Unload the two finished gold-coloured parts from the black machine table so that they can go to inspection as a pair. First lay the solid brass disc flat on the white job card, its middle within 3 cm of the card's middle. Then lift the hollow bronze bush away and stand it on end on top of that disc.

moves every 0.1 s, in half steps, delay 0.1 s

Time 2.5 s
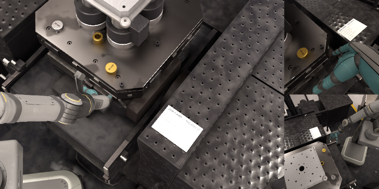C565 R475749369479569569589542485061t513489603i513589604m505536562e412653308

R518510547484526451500
R512492549494520452500
R504480550502516454500
R500474546508512460500e513508515
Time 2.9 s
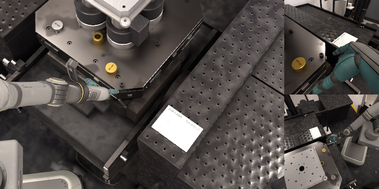C565 R479751376507577564594517470061t513489603i513589604m505536562e415655312

R496476540510508468500e513508511
R497480530509506476500
R497488518
R498494510502502492500
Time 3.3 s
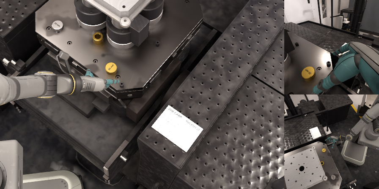C565 R479747382523571567594502466061t513489603i513589604m505536562e417656314

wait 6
R500504500
hold
hold
hold
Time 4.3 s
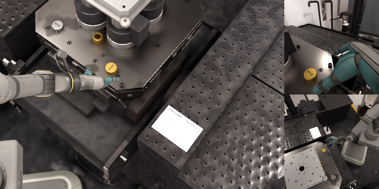C565 R479747382525570567594500465061t513489603i513589604m505536562e418656314

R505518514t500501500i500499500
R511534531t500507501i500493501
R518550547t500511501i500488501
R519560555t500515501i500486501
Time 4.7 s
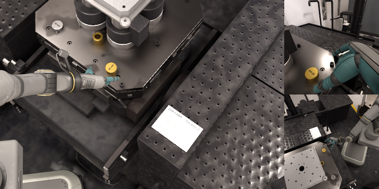C565 R480749385525570567594500465055t513493604i513584605m505536562e420657316

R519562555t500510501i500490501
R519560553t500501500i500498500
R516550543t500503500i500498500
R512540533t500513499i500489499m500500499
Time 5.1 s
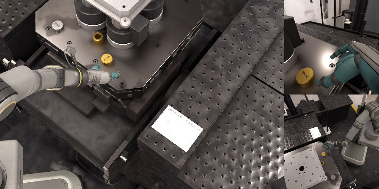C565 R483758394525570567594500465039t513503605i513574606m505536562e430665323

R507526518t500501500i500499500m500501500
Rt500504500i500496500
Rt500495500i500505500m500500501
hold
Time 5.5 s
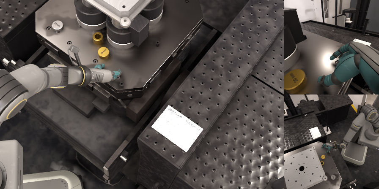C565 R484762397525570567594500465032t513508605i513569605m505537562e433670327

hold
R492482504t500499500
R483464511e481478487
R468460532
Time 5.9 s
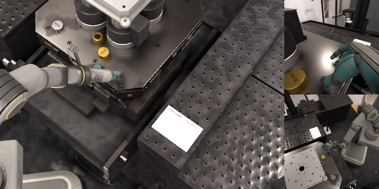C565 R484761397525570567594500465036t513506605i513572605m505536563e433670327

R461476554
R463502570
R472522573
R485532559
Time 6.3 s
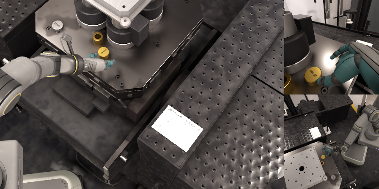C565 R478757405525570567594500465036t513506605i513572605m505536563e430668329

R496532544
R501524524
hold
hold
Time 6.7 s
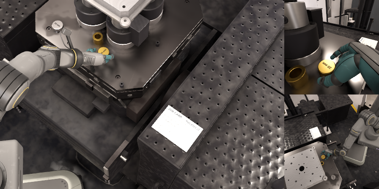C565 R477762412525570567594500465036t513506605i513572605m505536563e432674335

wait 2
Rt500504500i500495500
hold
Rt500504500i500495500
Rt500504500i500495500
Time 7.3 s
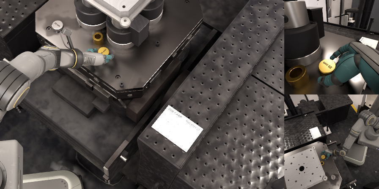C565 R477762412525570567594500465031t513509605i513568605m505536563e432675335

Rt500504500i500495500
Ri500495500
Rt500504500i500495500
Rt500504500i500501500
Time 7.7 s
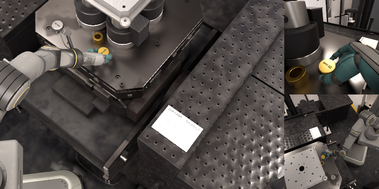C565 R477762412525570567594500465025t513512605i513563605m505536563e432675335

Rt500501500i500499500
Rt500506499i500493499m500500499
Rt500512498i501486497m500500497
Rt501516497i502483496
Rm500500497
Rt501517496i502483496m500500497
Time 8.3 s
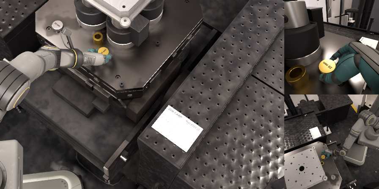C565 R477762412525570567594500465022t513515605i513562605m505536560e432675335

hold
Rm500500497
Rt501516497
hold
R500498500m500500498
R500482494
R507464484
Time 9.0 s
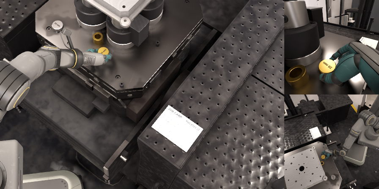C565 R477762412525570567594500465022t513515604i513561605m505537556e432675335

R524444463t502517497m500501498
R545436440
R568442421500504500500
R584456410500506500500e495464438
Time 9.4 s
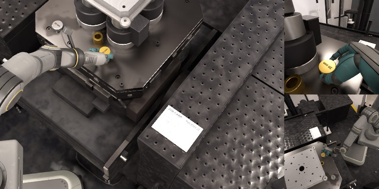C565 R480755408525570567594500465022t512514604i513561605m505537553e430669330

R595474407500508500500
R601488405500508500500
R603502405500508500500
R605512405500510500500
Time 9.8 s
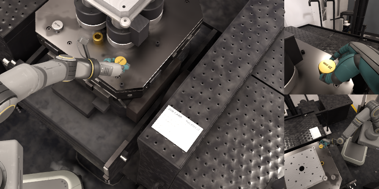C565 R494749393527570566593500462022t513514604i513561605m505538553e430664321

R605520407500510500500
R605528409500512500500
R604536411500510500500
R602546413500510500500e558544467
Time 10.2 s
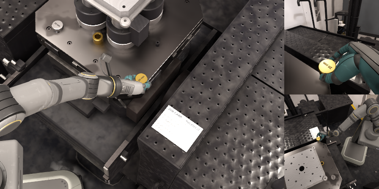C565 R511751379530570565590500457022t513515604i513561605m505538553e435666316

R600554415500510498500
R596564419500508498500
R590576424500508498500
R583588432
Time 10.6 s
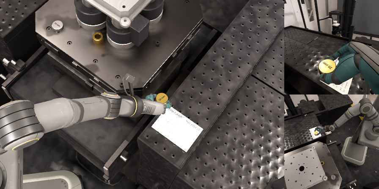C565 R530761364534570563588500452022t513515604i513561605m505538553e447677310

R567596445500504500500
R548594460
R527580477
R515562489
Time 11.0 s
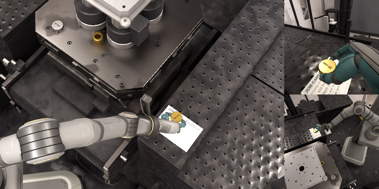C565 R540774356535570562587500451022t513515604i513561605m505538553e454687308

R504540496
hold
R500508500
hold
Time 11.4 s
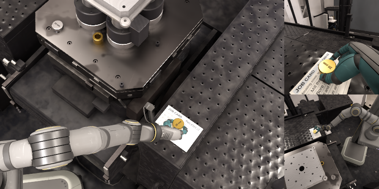C565 R542782354535570562587500450022t513515604i513561605m505538553e457694307

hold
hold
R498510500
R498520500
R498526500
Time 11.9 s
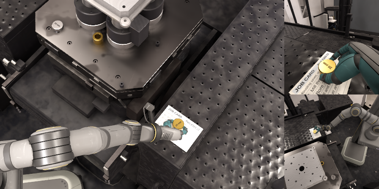C565 R542783354535570562587500450022t513515604i513561605m505538553e457695307

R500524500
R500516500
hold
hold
